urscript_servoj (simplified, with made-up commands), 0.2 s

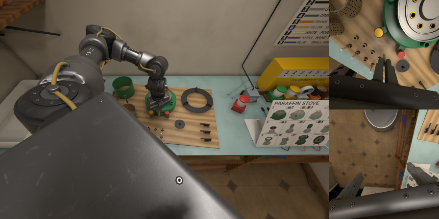R joints 133 43 -113 139 -72 26 -148, 375 -274 444, 0 0 -100, 48 88 0, 110. L joints 75 57 -102 119 -72 -19 40, 384 363 156, 0 0 -100, 94 -34 0, 6. Torso joints 896. Base. Head 43 56. Camera 102 50 780, 41 39 -83, 69 -73 0
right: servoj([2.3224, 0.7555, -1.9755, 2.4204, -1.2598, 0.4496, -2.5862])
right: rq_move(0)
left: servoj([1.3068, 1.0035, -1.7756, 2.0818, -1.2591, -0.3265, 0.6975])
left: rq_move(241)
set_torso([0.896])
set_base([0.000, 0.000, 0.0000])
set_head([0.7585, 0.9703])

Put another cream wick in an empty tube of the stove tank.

left: servoj([1.3555, 0.9958, -1.7402, 1.9079, -1.2756, -0.2263, 0.5454])
left: rq_move(255)
